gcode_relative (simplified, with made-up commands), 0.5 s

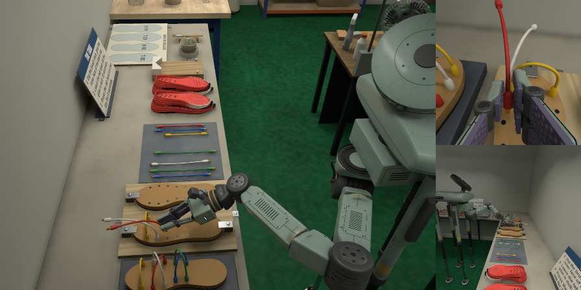R 792 47 101, 90 11 -42, 14 -99 2, 10. Base. Camera 736 752 1027, -9 -74 -66, -99 10 3

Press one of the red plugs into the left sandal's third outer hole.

G91 G1 X1.7 Y5.7 Z-15.9 A0.0 B0.0 C0.0 S0.0
